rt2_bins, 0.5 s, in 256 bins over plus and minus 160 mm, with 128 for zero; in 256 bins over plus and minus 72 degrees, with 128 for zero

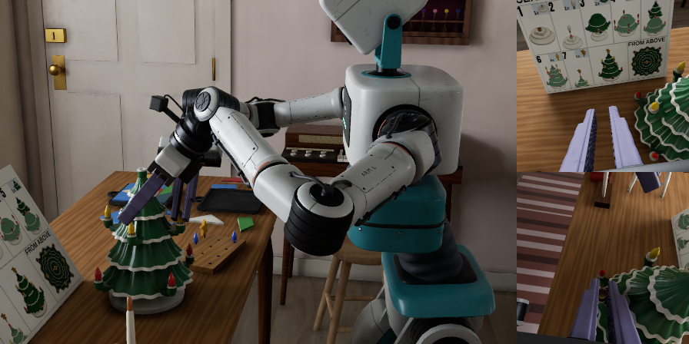R 480 94 194, 7 62 -78, 100 -9 1, 12. L 544 261 254, 63 -7 -77, -9 -100 1, 19. Base. Camera 244 1419 689, 6 -96 -29, -100 -6 1

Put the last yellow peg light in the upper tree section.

0 128 128 128 128 128 128 202 128 128 128 128 128 128 218 128 128 128
